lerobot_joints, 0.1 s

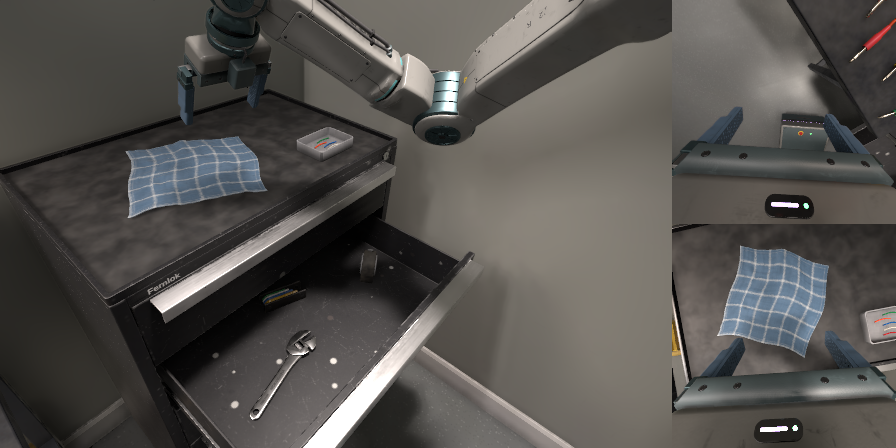R joints 19 38 107 19 -108 53, 564 -512 470, 27 -34 -90, -78 -63 0, 109. L joints 43 0 60 0 -103 0, 724 239 342, 0 0 -100, 0 -100 0, 110. Torso joints 930. Camera 435 113 715, -8 -78 -61, -100 7 5
{"right_j1.pos": 19.2, "right_j2.pos": 38.1, "right_j3.pos": 107.0, "right_j4.pos": 19.0, "right_j5.pos": -108.2, "right_j6.pos": 52.9, "right_grip.pos": 99, "left_j1.pos": 43.2, "left_j2.pos": 0.0, "left_j3.pos": 59.6, "left_j4.pos": -0.1, "left_j5.pos": -102.7, "left_j6.pos": 0.0, "left_grip.pos": 100, "t1.pos": 930.3}

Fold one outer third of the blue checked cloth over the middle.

{"right_j1.pos": 15.4, "right_j2.pos": 40.8, "right_j3.pos": 103.0, "right_j4.pos": 18.6, "right_j5.pos": -102.1, "right_j6.pos": 58.5, "right_grip.pos": 68, "left_j1.pos": 43.1, "left_j2.pos": -0.1, "left_j3.pos": 59.7, "left_j4.pos": -0.2, "left_j5.pos": -102.8, "left_j6.pos": 0.0, "left_grip.pos": 100, "t1.pos": 930.3}
